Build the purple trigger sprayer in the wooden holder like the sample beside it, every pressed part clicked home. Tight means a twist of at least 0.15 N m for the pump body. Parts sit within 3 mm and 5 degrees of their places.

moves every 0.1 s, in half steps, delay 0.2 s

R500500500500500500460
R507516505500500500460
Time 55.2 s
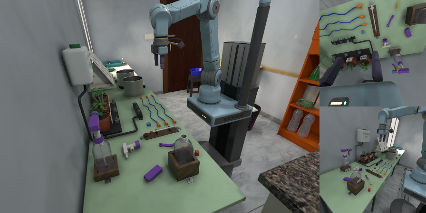C527 R502539428499600500534500406072e565476481

R517544513500500500460
R530574521500500500465
R540600527
R545614532500502500500
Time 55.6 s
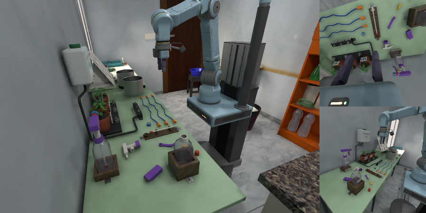C527 R506548431500600500534500406031e567476483

R545620532
R542618531
R538620529
R534618528
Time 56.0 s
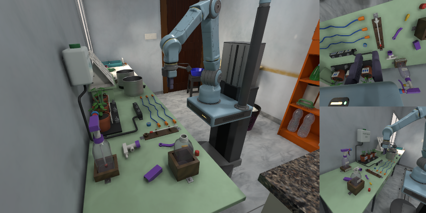C527 R515574437500600500533500406024e567476482

R528612521500502500500
R519590515
R509564506500500500500
R503536504
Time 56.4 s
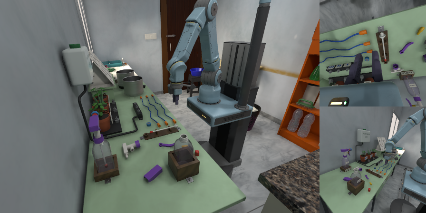C527 R522598442500600500532500405024e559480474

R500514502
R500502500
hold
hold
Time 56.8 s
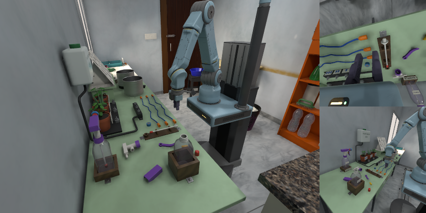C527 R522603443500600500533500406024e556482471

hold
R500520480
R502544457500498500500
R502562445
R503568449500498500500
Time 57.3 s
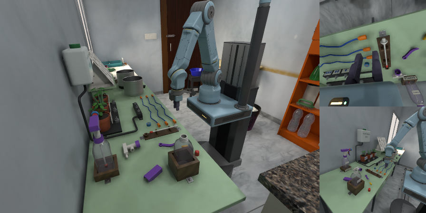C527 R522606440500600500533500406024e553485466

R502562467
R499552486
R500540498
R500534500
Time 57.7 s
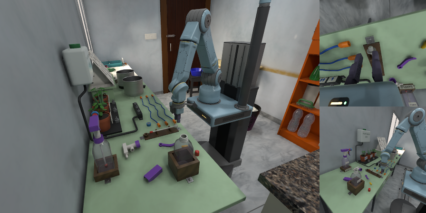C527 R523620430500600500534500406024e546494454

R498520502
R497506507
hold
hold
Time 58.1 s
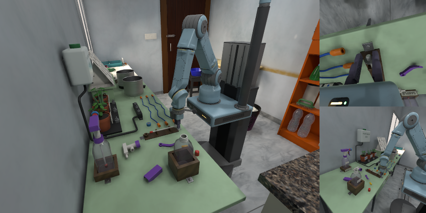C527 R522626431500600500534500406024e543497451

R500500500500500500476
hold
hold
hold
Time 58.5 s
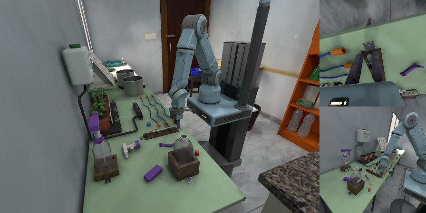C527 R522625431500600500534500406015e543497452

hold
hold
hold
hold
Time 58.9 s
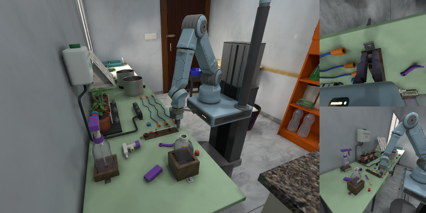C527 R522625431500600500534500406011e543497452

R502478500
R502452498
R501430494493506493500
R501420484486514482500
R499416472480526467500e492466575
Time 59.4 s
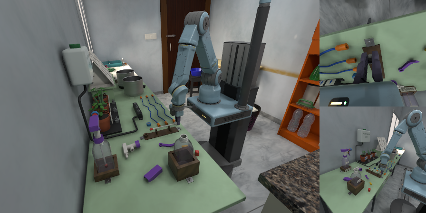C527 R523616430502600498533498405011e547491458

R500412457473534456500
R499406443470536451500
R498396435472536446500
R497394429475532444500
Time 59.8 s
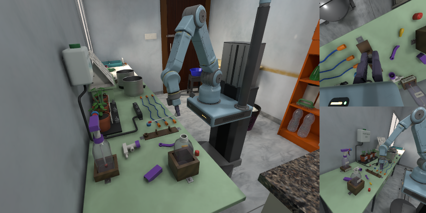C527 R522597422527594477506475403011e545486472

R494392426479532441500
R493394422481530441500
R493396420482526438500
R491398418486524436500
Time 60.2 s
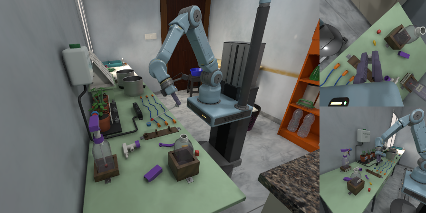C527 R521574407553571454471465411011e540487476

R493402418487520433500
R493408418489516433500
R493420422492512434500
R496434427492510436500
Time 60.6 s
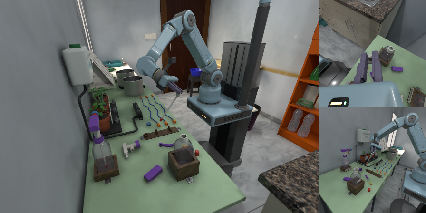C527 R520553389571536439443478421011e532493473

R498450433492506445500
R497468443495504460500
R500484455498502478500
R501494475498500490500
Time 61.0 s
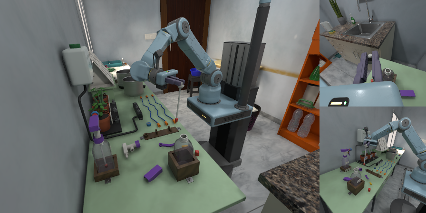C527 R519541375576503435435498424011e525501466

hold
hold
R500500500
R499500496
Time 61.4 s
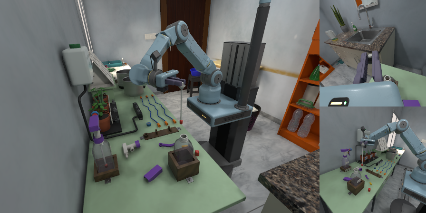C527 R519541372576499435435500424011e524503464

R501500482
R504502465
R504504455
R504506455
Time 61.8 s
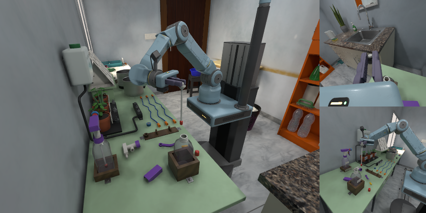C527 R519541368576499435435500424011e524505462

R502510467
R502514479
R500518490
R501524496
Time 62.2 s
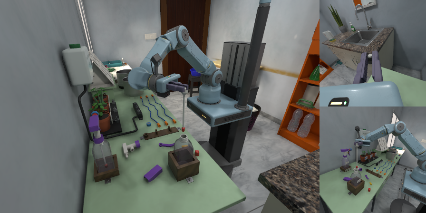C527 R520543361576499435435500424011e523509456

R500528500
R500536502
R500556500
R498576500
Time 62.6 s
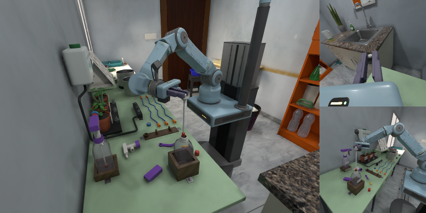C527 R520549360576499435435500424011e522512455

R498586500
R500586500
R500586498
R500584500
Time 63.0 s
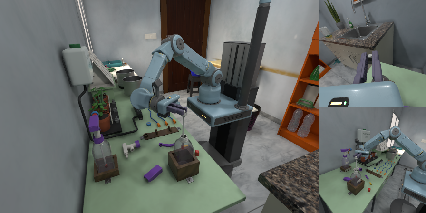C527 R520566360576499435435500424011e516521452

R500566500
R500546500
R500532500
R500520500
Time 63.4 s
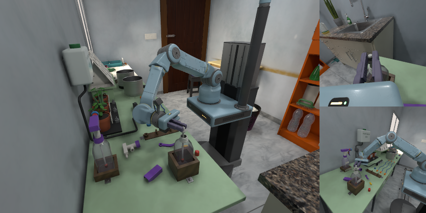C527 R520581360576499435435500424011e512530449

R500510500
hold
hold
hold
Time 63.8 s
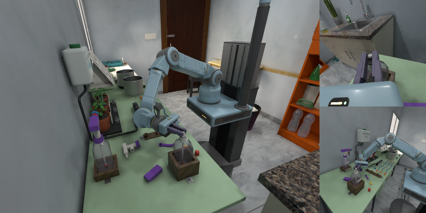C527 R520584360576500435435500424011e512532449

R500498500500500500510
hold
hold
hold
R498500498
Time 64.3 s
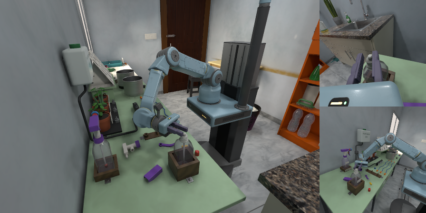C527 R520584360576500435435500424021e512531449

R497500496
R488498502
R473494519
R456494539508500499500
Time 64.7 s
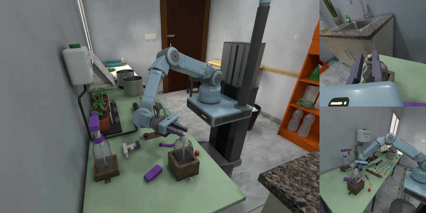C527 R519584360576500435435500424021e511532449

R448500557522498496500
R448514567544498494530
R453530574565498490500
R460540577579500489500
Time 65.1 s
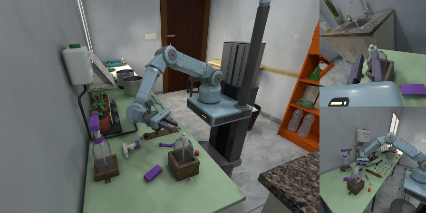C527 R508585372576508436436515425022e509529455

R460546577586504490500
R457546573586510492500
R450548570585516496500
R444546561583522499500
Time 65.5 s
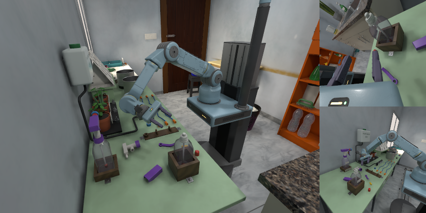C527 R499594388576538448437560451051e512524454

R440540548582526501500
R433538535578532506500
R429534524577536510500
R423532514576540512500
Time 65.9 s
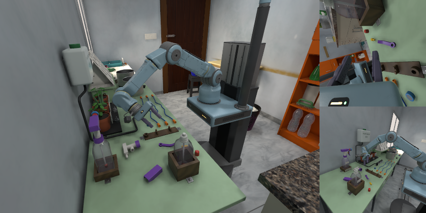C527 R486602400568565465433574507051e515527448

R423530500572542515500
R429526491565544518500
R438522485555542520500
R444518484549540521500
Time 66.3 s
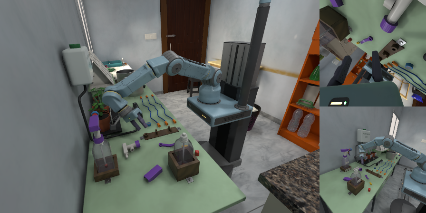C527 R470609401553584487438548562051e514540440

R457518486539534521500
R469516486530528519500
R473512487526526518500
R476518490521522514500
